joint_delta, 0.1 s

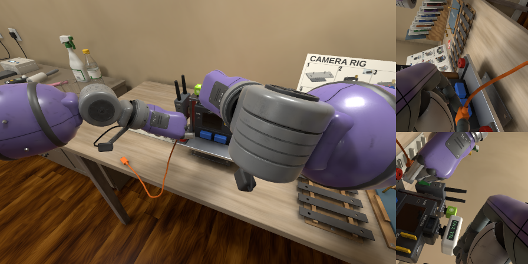R joints 108 34 -70 140 15 -103 6, 511 -75 264, 77 -50 -39, 57 81 10, 0, tips 21 44 80, 18 48 124, 6 44 74, -10 40 66. L joints 114 51 -88 110 92 -34 -65, 556 51 124, 65 -19 -74, 26 97 -3, 5, tips 18 -32 106, 18 -60 108, 7 -44 63, -10 -43 56. Torso joints 370. Base. Head 0 40. Camera 189 0 439, 77 0 -64, 0 -100 0

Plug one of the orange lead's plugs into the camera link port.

R467437317507255446487500t500500500i500500500m500500500r500500500 L502440531433607450375495t501490494i502512493m500500500r500500500
